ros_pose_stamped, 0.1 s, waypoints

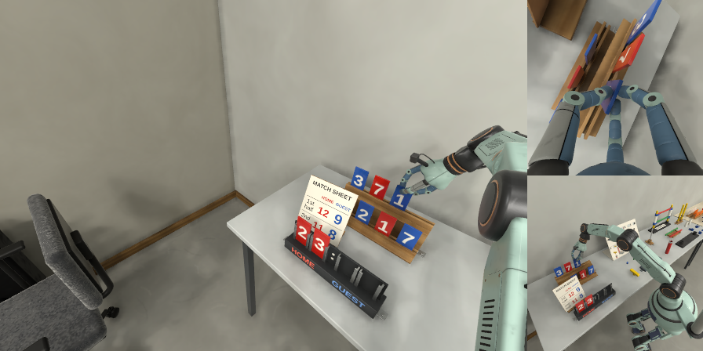R 542 -404 185, 46 25 -85, 50 -86 2, 11, tips 0 -13 147, 11 7 147, -13 8 146. Base. Camera 67 190 667, 79 -18 -58, -23 -97 0
pose: {position: {x: 0.5417, y: -0.4045, z: 0.1847}, orientation: {x: -0.929, y: -0.252, z: -0.263, w: 0.063}}
gripper: {position: 0.0110}
thumb: {thumb_x: 0.0000, thumb_y: -0.0132, thumb_z: 0.1465}
index: {index_x: 0.0107, index_y: 0.0068, index_z: 0.1472}
middle: {middle_x: -0.0126, middle_y: 0.0075, middle_z: 0.1463}
base: {forward: 0.0000, left: 0.0000, turn_left: 0.000}

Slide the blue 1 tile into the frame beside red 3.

pose: {position: {x: 0.5415, y: -0.4045, z: 0.1850}, orientation: {x: -0.929, y: -0.253, z: -0.259, w: 0.069}}
gripper: {position: 0.0036}
thumb: {thumb_x: 0.0000, thumb_y: -0.0092, thumb_z: 0.1445}
index: {index_x: 0.0057, index_y: 0.0038, index_z: 0.1442}
middle: {middle_x: -0.0076, middle_y: 0.0045, middle_z: 0.1443}
base: {forward: -0.0004, left: 0.0000, turn_left: 0.000}
